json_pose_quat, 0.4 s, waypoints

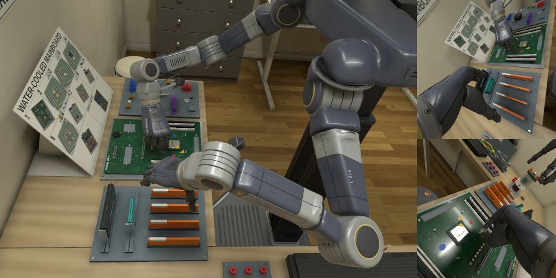R 452 39 55, 0 0 -100, -34 94 0, 1, tips 15 36 124, 16 59 125, 7 44 67, -10 41 60, -21 40 54. L 413 310 192, 0 0 -100, -71 70 0, 96, tips 15 12 123, 21 -106 124, 4 -106 125, -13 -107 122, -28 -104 102. Base. Camera 424 746 825, -12 -69 -72, -99 6 10
{"right": {"position": [0.452, 0.039, 0.055], "rotation": [0.001, 0.172, -0.985, 0.001], "gripper": 0.001, "thumb": [0.015, 0.036, 0.124], "index": [0.016, 0.059, 0.125], "middle": [0.007, 0.044, 0.067], "ring": [-0.010, 0.041, 0.060], "little": [-0.021, 0.040, 0.054]}, "left": {"position": [0.413, 0.310, 0.192], "rotation": [0.001, 0.385, -0.923, 0.000], "gripper": 0.096, "thumb": [0.015, 0.012, 0.123], "index": [0.021, -0.106, 0.124], "middle": [0.004, -0.106, 0.125], "ring": [-0.013, -0.107, 0.122], "little": [-0.028, -0.104, 0.102]}, "base": [0.000, 0.000, 0.000]}

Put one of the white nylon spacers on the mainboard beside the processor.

{"right": {"position": [0.453, 0.039, 0.053], "rotation": [0.001, 0.171, -0.985, 0.000], "gripper": 0.000, "thumb": [0.015, 0.040, 0.123], "index": [0.017, 0.055, 0.124]}}
